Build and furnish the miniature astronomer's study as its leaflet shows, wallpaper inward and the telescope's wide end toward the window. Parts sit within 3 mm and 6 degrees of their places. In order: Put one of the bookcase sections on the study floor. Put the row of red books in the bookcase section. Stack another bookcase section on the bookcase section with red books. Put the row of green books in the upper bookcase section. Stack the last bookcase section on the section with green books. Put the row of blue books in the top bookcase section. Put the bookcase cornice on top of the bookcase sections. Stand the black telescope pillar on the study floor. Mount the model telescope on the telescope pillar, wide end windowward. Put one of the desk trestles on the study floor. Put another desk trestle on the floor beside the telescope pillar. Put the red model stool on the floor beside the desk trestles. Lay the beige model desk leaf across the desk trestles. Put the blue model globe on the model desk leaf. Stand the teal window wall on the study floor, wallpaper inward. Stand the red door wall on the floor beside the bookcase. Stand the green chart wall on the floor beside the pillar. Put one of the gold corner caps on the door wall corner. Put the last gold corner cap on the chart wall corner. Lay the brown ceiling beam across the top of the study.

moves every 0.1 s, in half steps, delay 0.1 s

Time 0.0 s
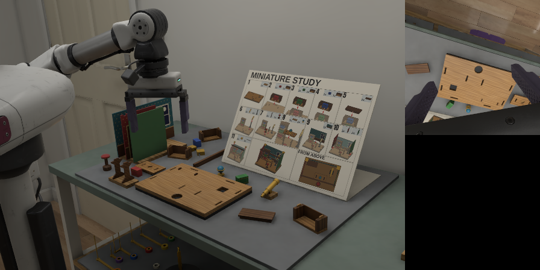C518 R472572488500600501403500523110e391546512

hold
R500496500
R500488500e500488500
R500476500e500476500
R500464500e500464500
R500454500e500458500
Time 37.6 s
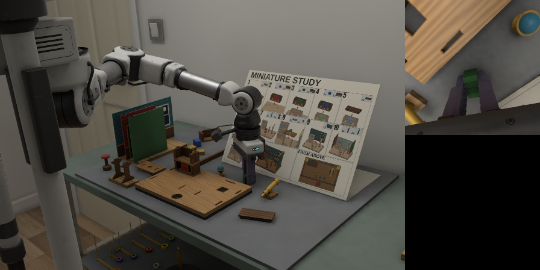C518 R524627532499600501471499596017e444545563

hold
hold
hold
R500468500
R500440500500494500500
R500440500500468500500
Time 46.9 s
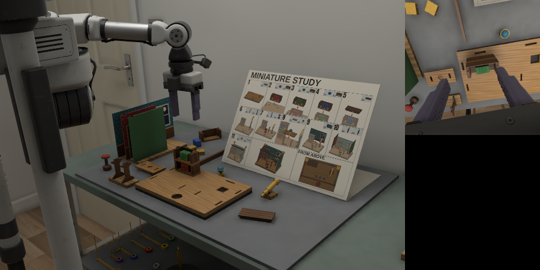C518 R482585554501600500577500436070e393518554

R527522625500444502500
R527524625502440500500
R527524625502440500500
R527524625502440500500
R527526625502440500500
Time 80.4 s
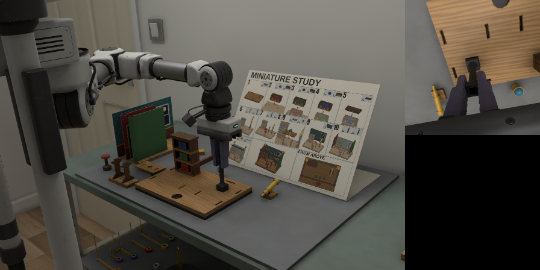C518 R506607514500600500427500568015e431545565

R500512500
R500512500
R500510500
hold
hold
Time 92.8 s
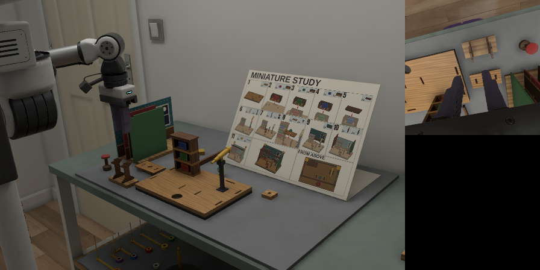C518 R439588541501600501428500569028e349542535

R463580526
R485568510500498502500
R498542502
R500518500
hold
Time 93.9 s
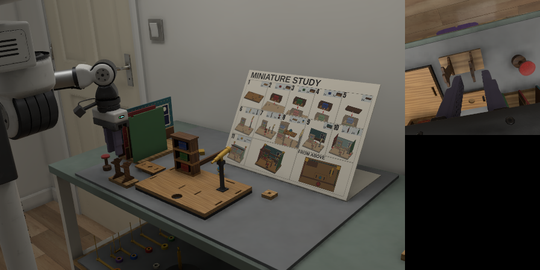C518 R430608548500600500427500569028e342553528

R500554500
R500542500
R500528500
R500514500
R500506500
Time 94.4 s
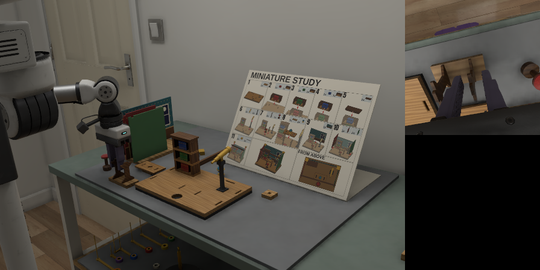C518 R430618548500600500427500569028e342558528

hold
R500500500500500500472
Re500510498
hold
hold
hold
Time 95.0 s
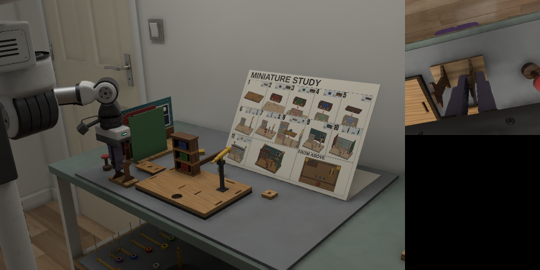C518 R430619548500600500427500569006e342560527

hold
hold
hold
R500468500
R500434500
R500402500
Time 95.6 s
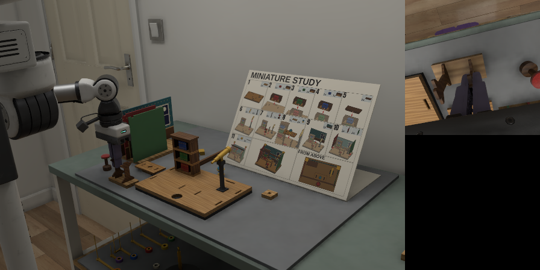C518 R430617548500600500427500569004e342559527

R504390497
R526398486
R554422469
R584462455
R603496446
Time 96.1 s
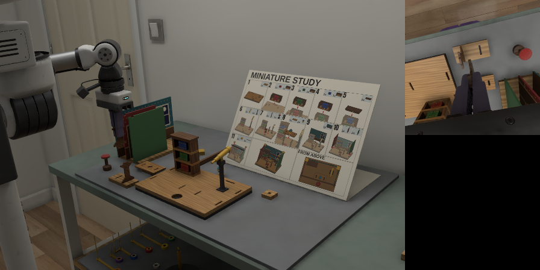C518 R437591544500600501427499568004e346545533

R612514440
R612516438
R610516439e628500559
R608520441
R597542447
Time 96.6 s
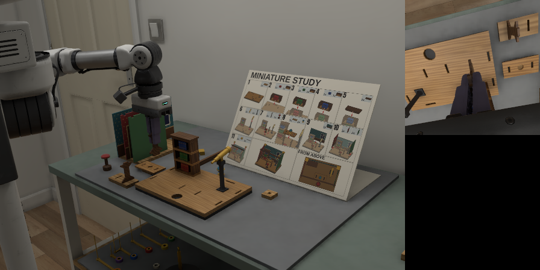C518 R465594529499600500427499569004e375541550

R578560458
R547570475
R519566491
R502544498
hold
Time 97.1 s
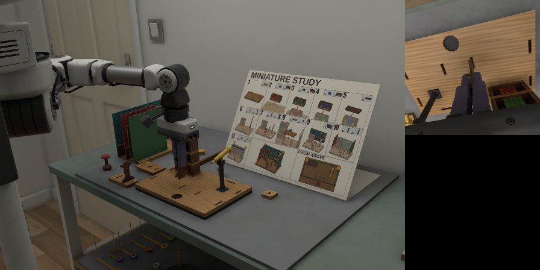C518 R479609521500600500427500569004e396546556

R500502500
hold
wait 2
R498502500
R498506500
R498510500
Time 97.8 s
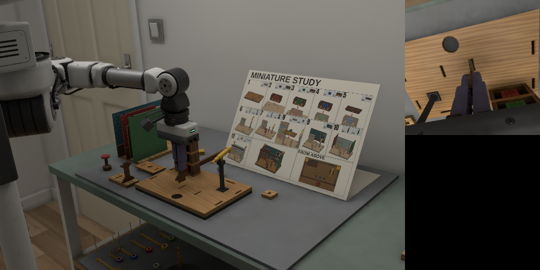C518 R479610521500600500427500569004e396548556

R500510500
R500510500
R500510500
R500512500
R500512500
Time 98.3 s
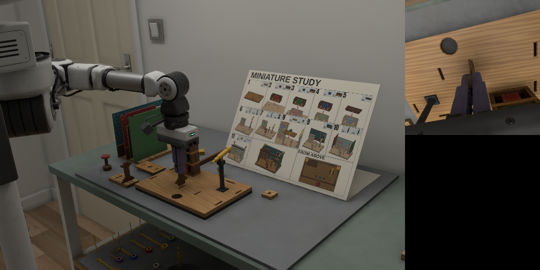C518 R478613521500600500427500569004e395549556

R500512500
R500510500
R500510500
R500512500
R500510500
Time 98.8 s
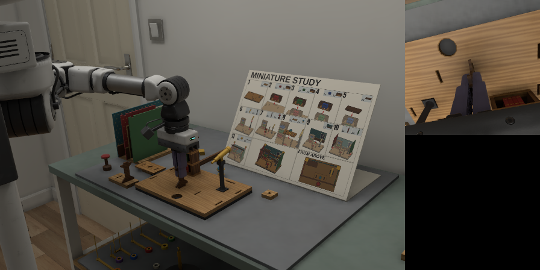C518 R478616521500600500427500569004e395550556

hold
hold
R500500500
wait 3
R500500500500500500512
hold
hold
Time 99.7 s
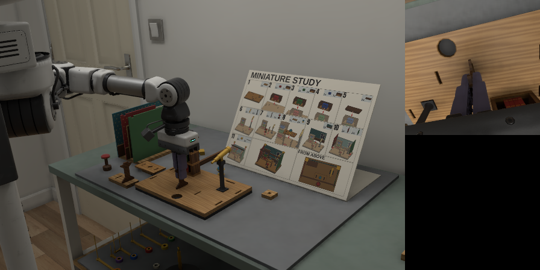C518 R478617521500600500427500569004e396551556

hold
hold
hold
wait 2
R500468500
R500434502500500500512
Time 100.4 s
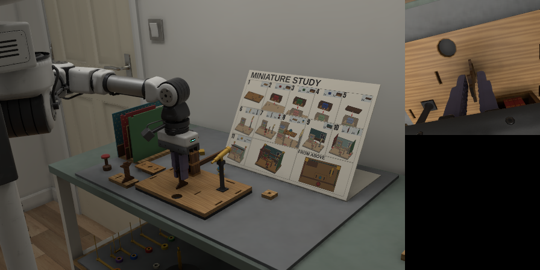C518 R478616521500600500427500569016e396551556

R500400502
R496388503
R472398512
R443422527
R411462540
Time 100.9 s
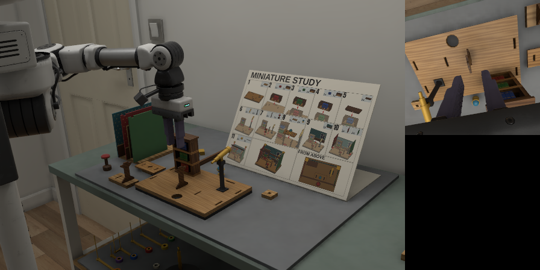C518 R475592523500600501427500569028e392539555

R394496549
R385516552
R385520554
R394532549
R411550540
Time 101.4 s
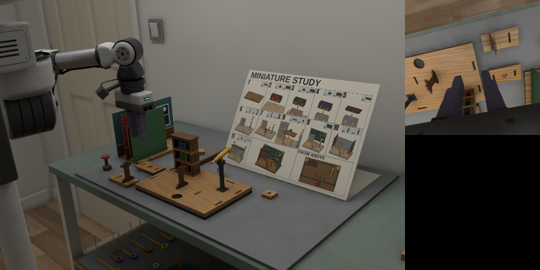C518 R451591534500600500427500569028e361542544

R445562525
R477562512
R496542503e495528497
R500520500
R500504500
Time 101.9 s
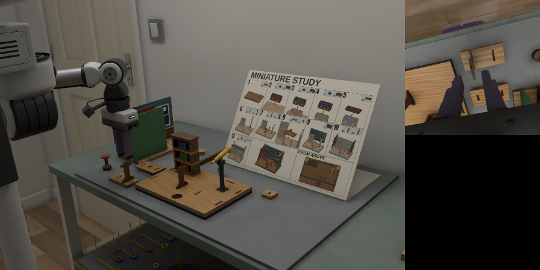C518 R438604540500600500427500569028e348551534

hold
hold
R500518500
R500536500
R500548498
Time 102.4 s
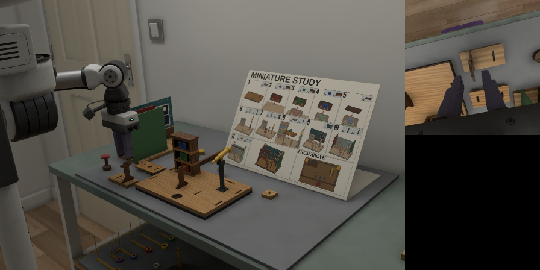C518 R438606540500600500427500569028e348552534

R500546500
R500536500
R500524500
R502512500
hold
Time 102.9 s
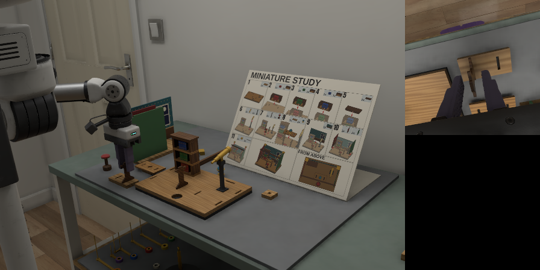C518 R438616540500600500427500569028e348557534

R500500500
R500500500500500500472
hold
R500500500
hold
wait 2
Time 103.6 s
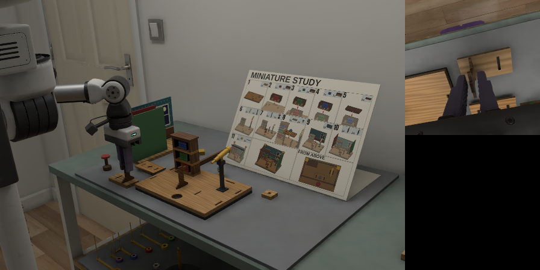C518 R438617540500600500427500569009e348557534

hold
hold
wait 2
R500470500
R504438499
R513410494
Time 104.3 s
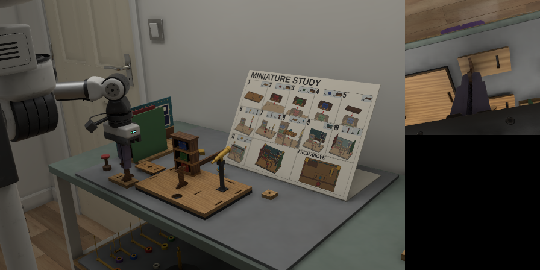C518 R438615540500600500427500569003e348556534

R528402484
R558420467e564458547
R586448452e597470564
R602474442
R608484439
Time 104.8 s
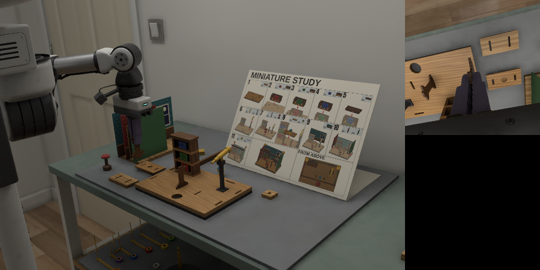C518 R452594532499600500427499569003e360545543

R608488439
R608488439
R608490439
R604500440
R582538453
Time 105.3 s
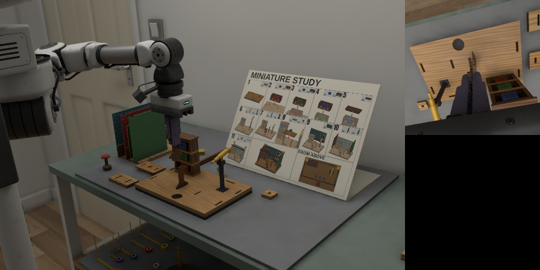C518 R479591517499600500427499569003e395538555

R556574469
R528584486
R511570494
R502542498
R498518500
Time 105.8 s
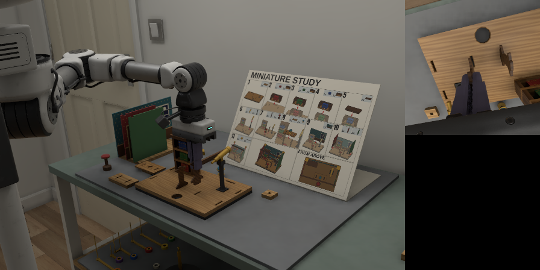C518 R490606511500600500427500569003e412544557

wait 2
R500500500
hold
R500502500
R500504500
R500508500
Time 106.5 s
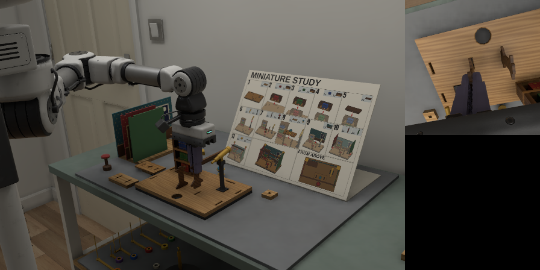C518 R490608511500600500427500569003e412545557

R500510500
R500512500
R500512500
R500512500
R500510500
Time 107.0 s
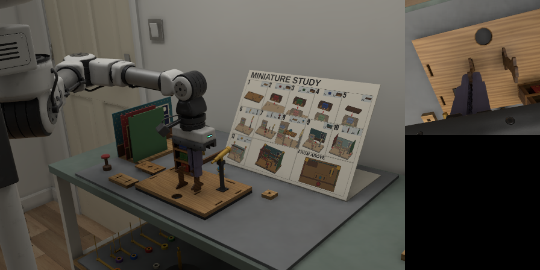C518 R490611511500600500427500569003e412546557

R500510500
R500510500
R500512500
R500512500
R500512500
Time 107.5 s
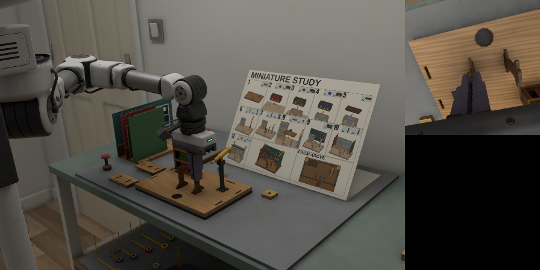C518 R489614511500600500427500569003e412547557

hold
hold
R500504500500500500513
hold
hold
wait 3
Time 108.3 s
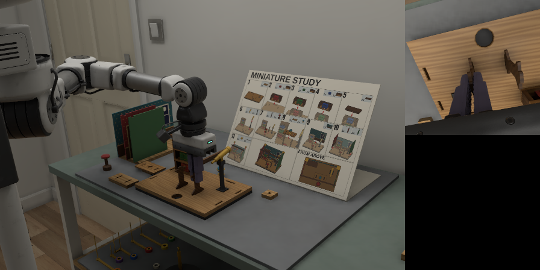C518 R489615511500600500427500569006e412548557

hold
hold
R500470502
R500438502500500500530e500476498
R500404500
R494392503
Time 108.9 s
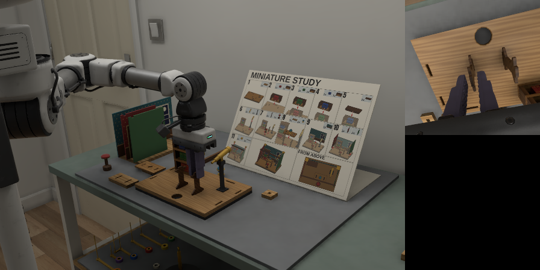C518 R490609512500600501427500569016e412546557

R476398518
R451420538500496502500
R426458560500490502500
R410490572500486500500
R403510578500482500500
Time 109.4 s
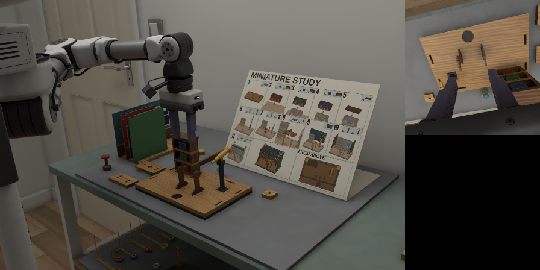C518 R481588518500600501425499566046e399536556

R403512578500478500500
R402514576500476502500
R402514576500476502500
R403514578500476502500
R403512578500476500500
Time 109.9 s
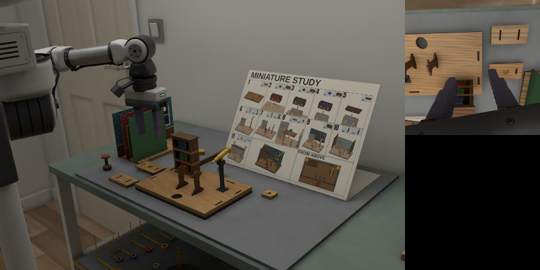C518 R456591537500600500414500551046e367541547

R402512576500476500500
R403512578500476500500
R405514577500476502500
R406520575500478502500
R415540568502484502500
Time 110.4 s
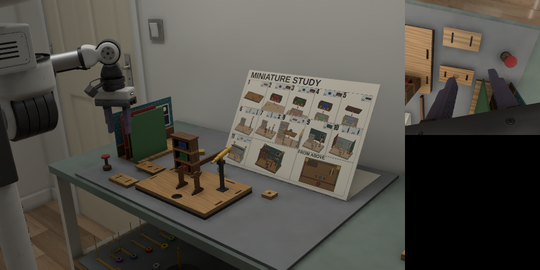C518 R431594557500600500405500532046e345546531

R430560555502490500500
R459570535502494500500
R482564515e495538491
R498540502
R500516500
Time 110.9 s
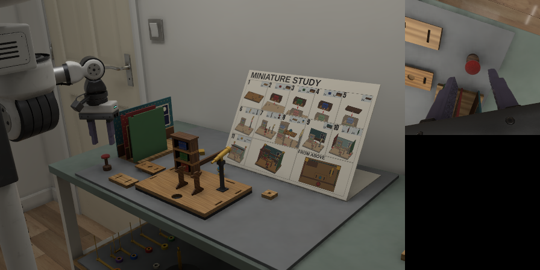C518 R416608569500600500403500523046e338553524

hold
R500502500
hold
hold
R502514498
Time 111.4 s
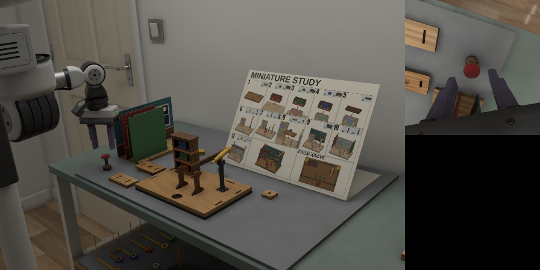C518 R416610569500600501403499524046e338555523

R502530498
R502540500
R500536502
R500528500
R500520500
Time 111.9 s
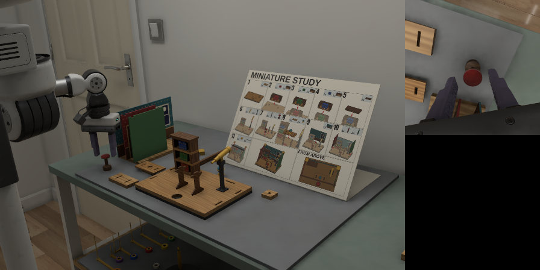C518 R416616568500600501403500524046e338558523

hold
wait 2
R500500500500500500460
R500500500500500500460
R500500500500500500460
hold
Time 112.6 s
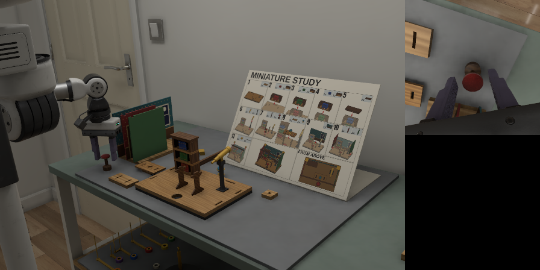C518 R416619568500600501403500524046e338559523

R500500500500500500460
R500500500500500500471
hold
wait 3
R500472500
R502440500
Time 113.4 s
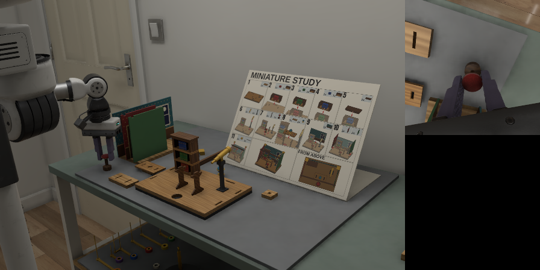C518 R416619568500600501403500524027e338559523

R505410495e499460504
R514402486e508458511
R538424460500498500500
R565458433500494500500
R582488415498492500500
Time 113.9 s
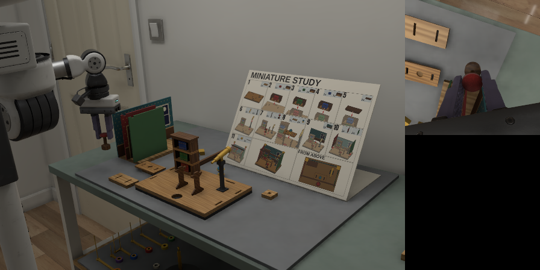C518 R420600565500600501403500523027e339550525

R586498412498490500500
R584504412500488498500
R584504412500486498500
R586504412498486498500
R586504412498488498500
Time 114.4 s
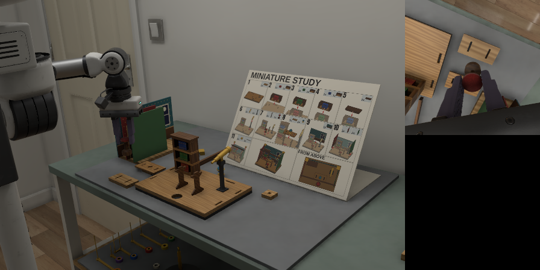C518 R439598546500600502401500515027e351547537

R584506412500488498500
R584504412500486500500e612496558
R586504414500486500500
R584508414500490498500
R575528422500492498500
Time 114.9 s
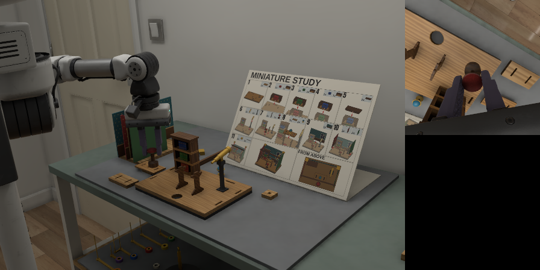C518 R463599521500600501400500502027e378545552

R563548434
R539560462
R516558485500498498500
R502538498
R498516500
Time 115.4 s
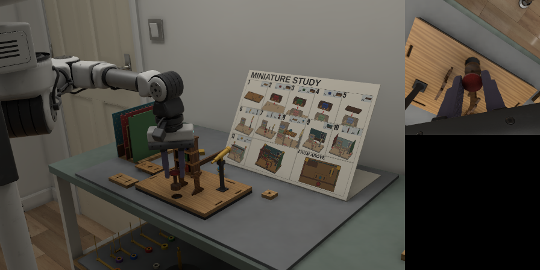C518 R476609508500600502400500498027e400548557

R500504502
hold
R500500500
hold
R500500500
R500504500
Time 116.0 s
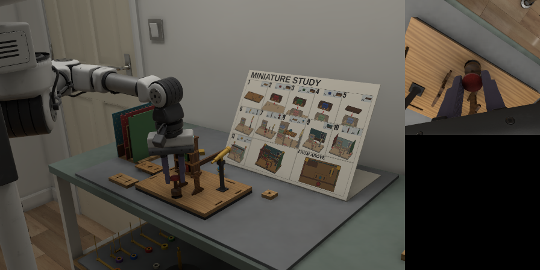C518 R476613508501600502400501497027e400549557

R500510502
R500512500
R500512500
R500510500
R500510500
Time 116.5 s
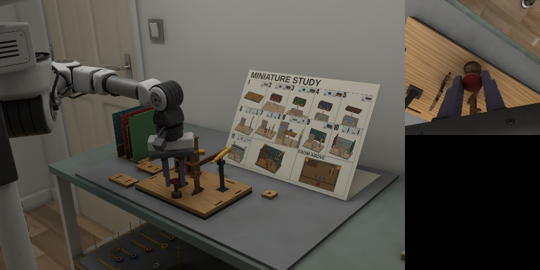C518 R476615508501600501400501497027e400550557

R500510500
R500510500
R500506500
hold
hold
R500500500
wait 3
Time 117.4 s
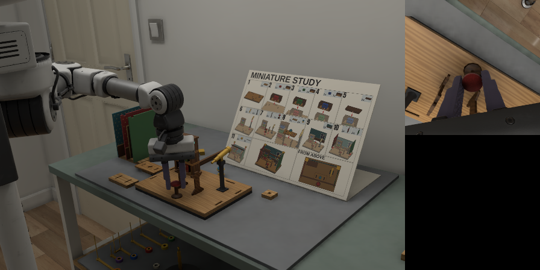C518 R476617508501600502400501497027e400551557

R500500500500500500513
hold
hold
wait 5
R500468500
R498434502500500500526
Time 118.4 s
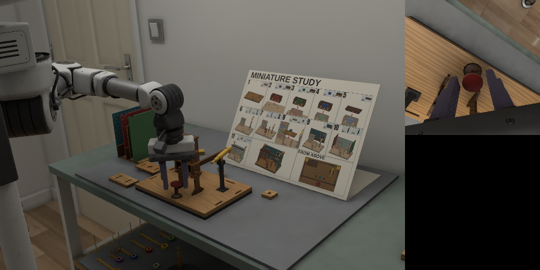C518 R476617508501600502400501497040e400551557

R489406508
R472402516500496500500
R439434538500484502500
R412476558498470502500e368502472
R405506579498458500500
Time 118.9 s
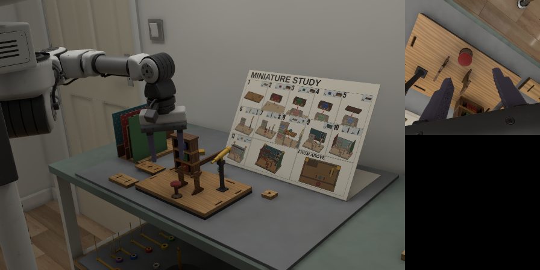C518 R470598512501600502400501493065e391541555

R413516592498452500500
R431520606500450502500
R451520615500450502500
R474520623500450502500
R493524625500450500500
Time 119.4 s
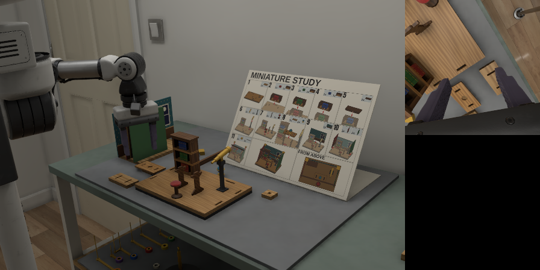C518 R450601536500600501411501454066e360545543

R509542614500458500500
R516562593500468500500
R513572557500482502500
R508566525502492500500
R505544505502498500500
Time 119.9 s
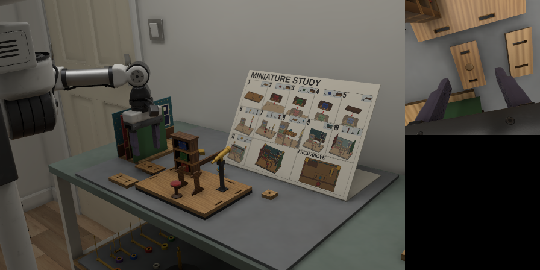C518 R450613561499600499430499428066e362550545

hold
R502504500
hold
hold
hold
R500512500e502514500
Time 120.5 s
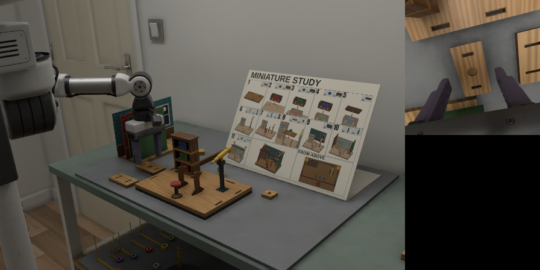C518 R451619561499600500431500428066e363553545

R500524500
R500530500
R500528500
R502524500
R500516500
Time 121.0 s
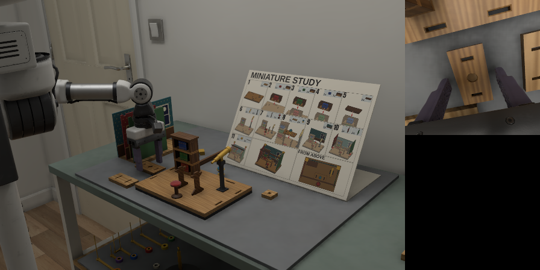C518 R451624561499600500431500428066e363556545

R500508500
R500502500
hold
R500500500500500500460
R500500500500500500460
R500500500500500500460
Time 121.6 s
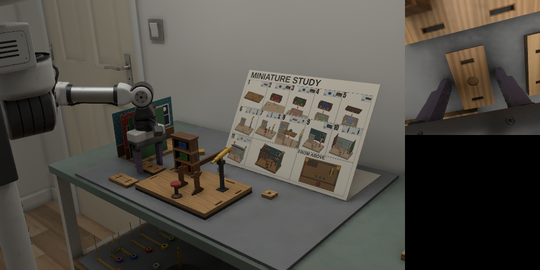C518 R451626561499600500431500428066e363557545

R500500500500500500460
R500500500500500500490
R500500500500500500490
R500500500500500500490
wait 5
R500472500
R499444496
